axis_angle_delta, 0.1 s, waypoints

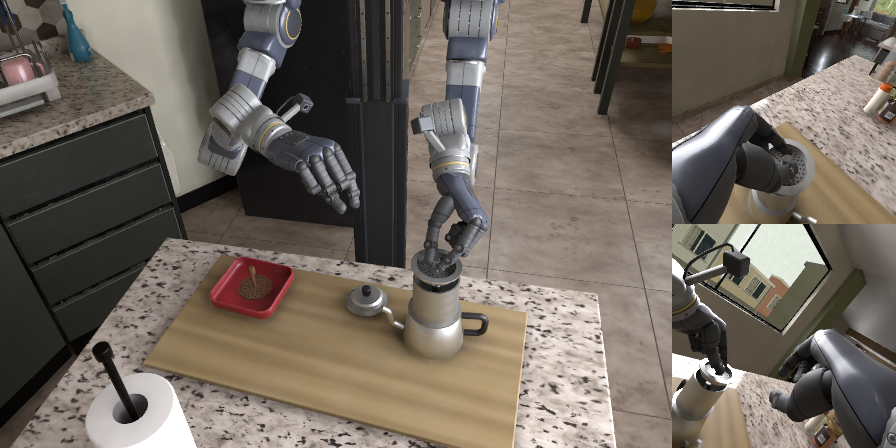R 616 6 286, 38 51 -77, 46 62 64, 10, tips 15 29 124, 15 64 125, 6 43 74, -10 40 66, -22 39 59. L 632 147 191, 57 -43 -70, -61 -80 0, 1, tips 16 -34 124, 16 -57 125, 7 -45 63, -10 -43 56, -22 -42 51. Base. Camera 1300 111 795, -77 -14 -62, -13 99 -6

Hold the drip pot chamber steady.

right position: 0.0 0.0 0.0; rotation: -0.46 0.87 -0.19 0.3; gripper: 1.0; thumb: 0.0 0.0 0.0; index: -0.1 0.0 0.0; middle: 0.0 0.1 0.0; ring: 0.0 0.0 0.1; little: 0.1 0.0 0.0
left position: 0.1 0.1 -1.8; gripper: 0.1; thumb: 0.1 -1.0 -0.3; index: 0.2 1.0 -0.4; middle: 0.0 0.1 0.1; ring: 0.0 0.0 0.0; little: 0.1 0.1 0.1
base: 0.0 0.0 0.0
